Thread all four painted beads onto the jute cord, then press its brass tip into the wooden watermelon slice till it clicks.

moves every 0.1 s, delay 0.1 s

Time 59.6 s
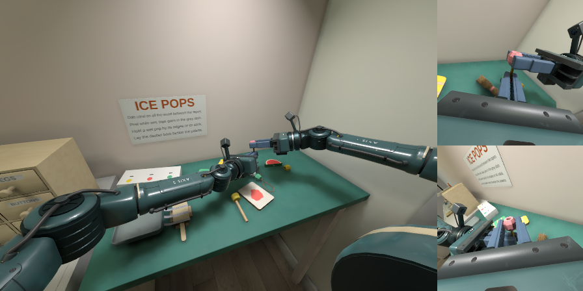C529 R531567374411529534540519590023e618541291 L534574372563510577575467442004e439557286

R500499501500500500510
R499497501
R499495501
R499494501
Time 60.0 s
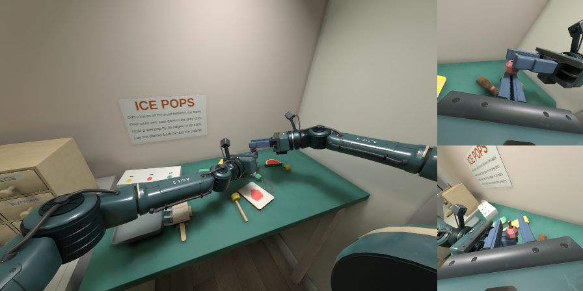C529 R531566374411529534540519590033e618541291 L534574372563510577575467442004e439557286

R500496501
hold
hold
hold
R500500500500500500467
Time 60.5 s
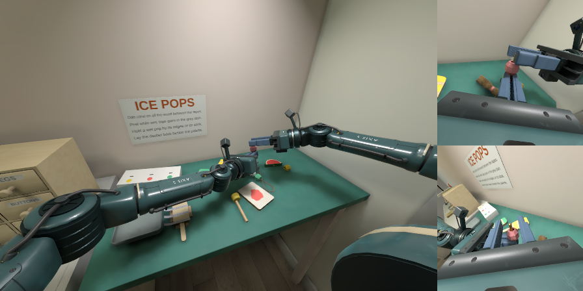C529 R531565374411529534540519590033e618540292 L534574372563510577575467442004e439557286

hold
hold
hold
hold
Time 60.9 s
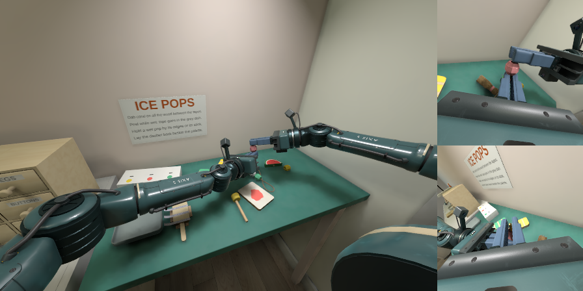C529 R531565374411529534540519590006e618540292 L534574372563510577575467442004e439557286

hold
hold
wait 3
L501500500500500500533
L501500501
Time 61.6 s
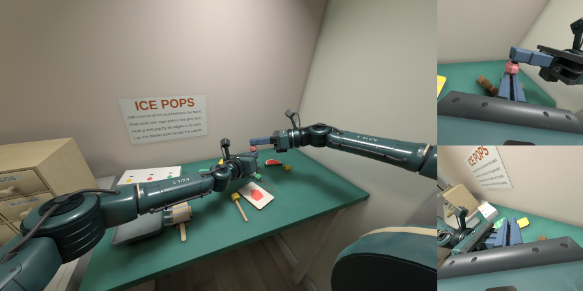C529 R531565374411529534540519590004e618540292 L534574372563510577575467442005e439556286

hold
hold
hold
hold
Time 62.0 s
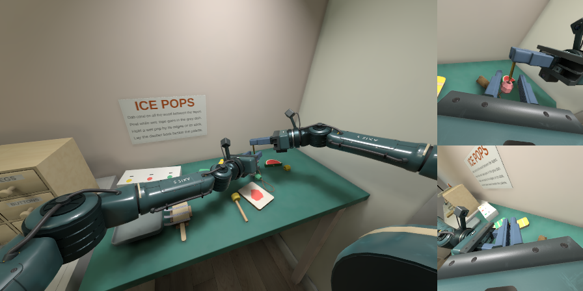C529 R531565374411529534540519590004e618540292 L534574372563510577575467442038e439556287

hold
hold
L500500500500500500463
hold
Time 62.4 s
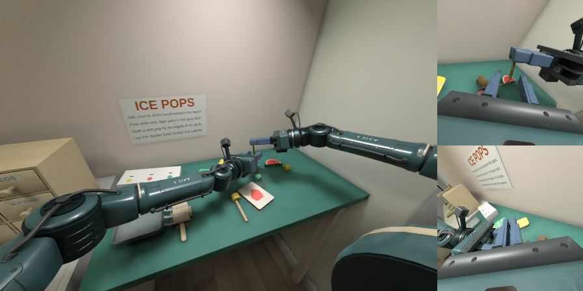C529 R531565374411529534540519590004e618540292 L534574372563510577575467442038e439557287

hold
hold
hold
hold
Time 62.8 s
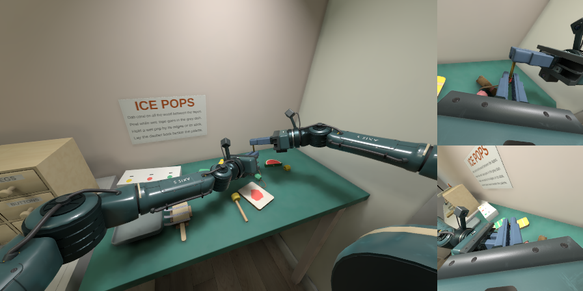C529 R531565374411529534540519590004e618540292 L534574372563510577575467442006e439557287

hold
hold
R500499500500500500530
R501497500
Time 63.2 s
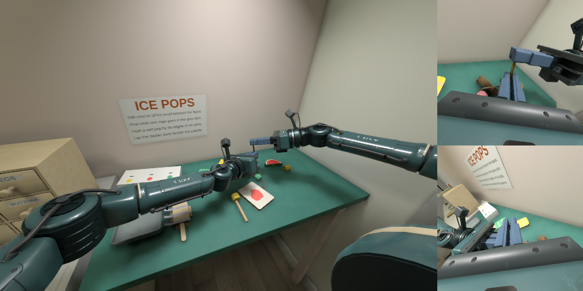C529 R531565374411529534540519590004e618540292 L534574372563510577575467442005e439556287

R503492500
R506488500500499499500
R510489500500498496500
R513494500501496493500
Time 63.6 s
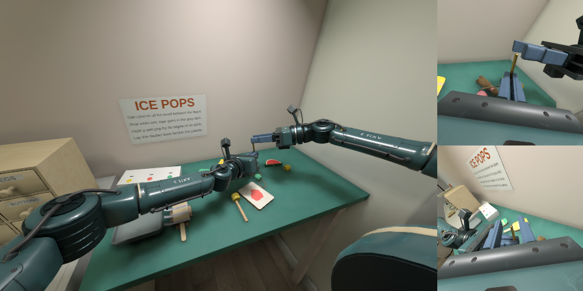C529 R533561374411530533540518590034e618541291 L534574372563510577575467442005e439557287

R514502500501494489500
R514510500501492486500
R515514501501491484500
R516515501501492484500
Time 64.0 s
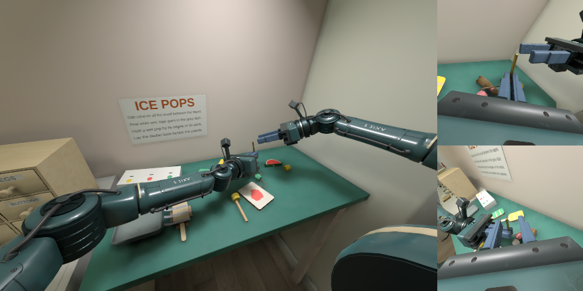C529 R539563374414545525533511594034e618538292 L534574372563510577575467442005e439557287

R516514500501492484500e494490508
R516514500501491484500e493490509
R516515501501491484500
R517515501501492484500
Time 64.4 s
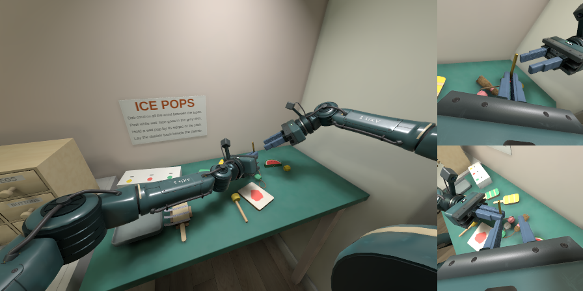C529 R546569374425564515522503597034e615534296 L534574372563510577575467442005e439557286

R517514501501492484500
R517514501501491483500
R517514501501491483500
R518514501501492484500
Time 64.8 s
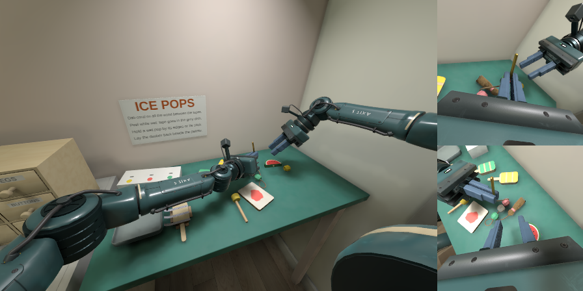C529 R554576375442581507509497600034e611528299 L534574372563510577575467442005e439557286

R518514501501492484500
R518514501501491484500
R518513502501491484500
R518513502501492483500
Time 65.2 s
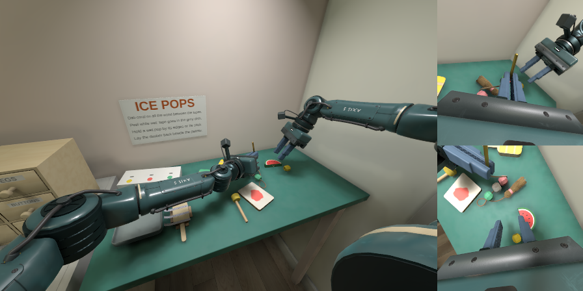C529 R562581375462592502495496600034e607524303 L534574372563510577575467442005e439557286

R518513501501492483500
R518512501501492484500
R518512502501492485500
R516511502501492486500
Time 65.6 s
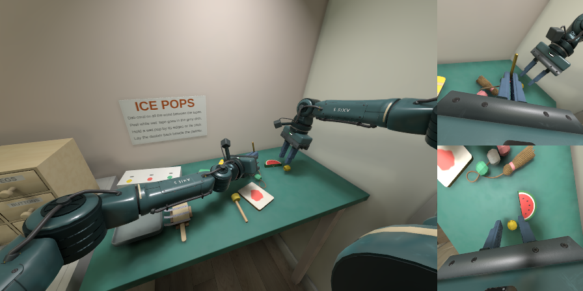C529 R570587376485599500482497598034e603521306 L534574372563510577575467442005e439557286

R513508501500494489500
R508505501500496493500
R504503501
hold
